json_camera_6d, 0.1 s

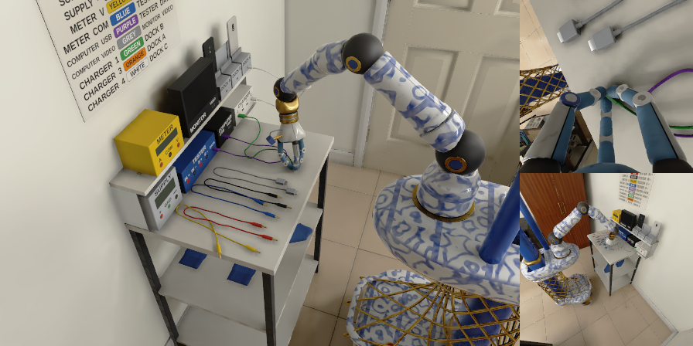R 113 -25 1376, 14 92 36, -23 -33 92, 4, tips 0 -9 146, 9 5 146, -10 5 147. Base. Camera 1749, -4 -74 -67
{"arm": {"position": [0.113, -0.025, 1.376], "rotation": [-0.964, 0.210, -0.162, -0.225, -0.327, 0.918], "gripper": 0.004, "thumb": [0.000, -0.009, 0.146], "index": [0.009, 0.005, 0.146], "middle": [-0.010, 0.005, 0.147]}, "base": [0.000, 0.000, 0.000]}

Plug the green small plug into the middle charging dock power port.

{"arm": {"position": [0.116, -0.029, 1.369], "rotation": [-0.962, 0.216, -0.168, -0.233, -0.326, 0.916], "gripper": 0.000, "thumb": [0.000, -0.004, 0.144], "index": [0.003, 0.001, 0.143], "middle": [-0.002, 0.001, 0.143]}, "base": [0.000, 0.000, 0.000]}
